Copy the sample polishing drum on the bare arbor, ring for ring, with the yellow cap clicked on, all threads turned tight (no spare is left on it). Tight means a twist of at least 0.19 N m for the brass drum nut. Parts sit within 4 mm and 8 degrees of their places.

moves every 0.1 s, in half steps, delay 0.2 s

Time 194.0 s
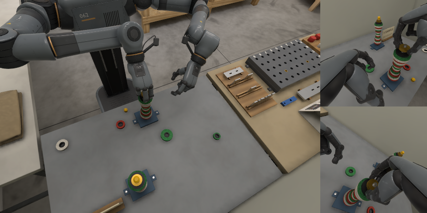C560 R496636343500600500526500403026t517525624i525567625m506569625r487541558e399588344 L527645358443582503494491599039t517492616i527416617m506457575r487460566e558615471

R498498501500450500500t501498500i500502500m500502500
R498498501500420500500t500497500i500503500m500503500e429506491
R497500502500404500500m500503500
R497500502500398500500t500498500i500502500m500501500r500500503
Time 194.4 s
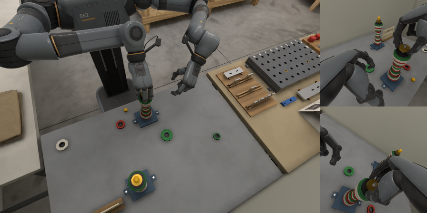C560 R496636343500600500526500403030t516523624i526569625m506571625r487540559e398588344 L527645358443582503494492599039t517492616i527416617m506457575r487460566e558615471

R498500501500398500500i500502500r500500505
R497500499500398500500r500500506
R497500499502400499500
R499498498501404497500r500500503
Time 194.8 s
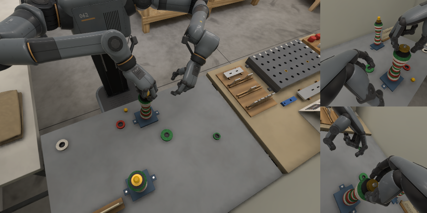C560 R495636344499600499587501451035t516521624i526572625m506573625r487540561e383591343 L526645358443582503494492599039t517492616i527416617m506457575r487460566e558615471

R499500498502404499500
R499500498502400499500
R500500500502398499500e567526495
R498500501501398502500
